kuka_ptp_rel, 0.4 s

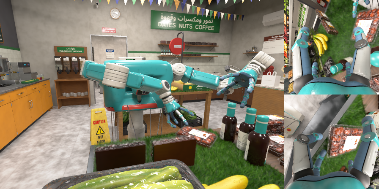R joints 96 0 -88 103 55 -68 133, 280 177 54, 32 38 -87, 95 -9 31, 109, tips 0 -38 122, 86 0 115, 0 84 116, -31 0 123. L joints 37 65 -5 97 -63 86 -155, 458 306 252, 15 -80 -58, -96 1 -27, 126, tips 0 73 123, 73 0 123, 0 -73 123, -73 0 123. Torso joints 508. Camera 920 -199 369, -94 25 -22, 25 97 0

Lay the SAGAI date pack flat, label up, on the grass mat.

R: PTP_REL {A1 0.07, A2 0.10, A3 0.16, A4 0.06, A5 0.14, A6 -0.08, A7 -0.10}
R: GRIP(110.5)
R: SET_thumb({thumb_x 0.0, thumb_y -14.9, thumb_z 2.0})
R: SET_index({index_x -13.8, index_y 0.0, index_z 6.8})
R: SET_middle({middle_x 0.0, middle_y -12.4, middle_z 5.5})
R: SET_ring({ring_x -13.4, ring_y 0.0, ring_z 0.9})
